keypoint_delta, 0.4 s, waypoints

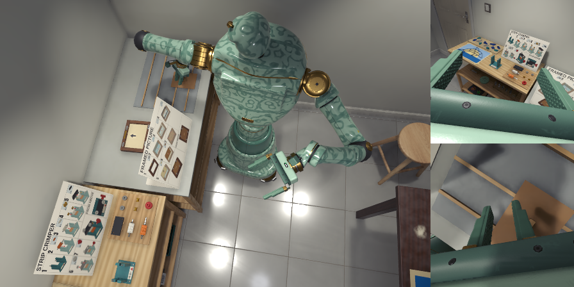R -332 1565 962, -31 91 -29, -58 6 81, 28. L 76 1050 234, -90 19 -40, -38 14 92, 110. Base. Camera 1659, -7 94 34, 100 7 0

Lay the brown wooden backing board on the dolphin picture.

R543509505437496547483490565 L500500499 B500500500
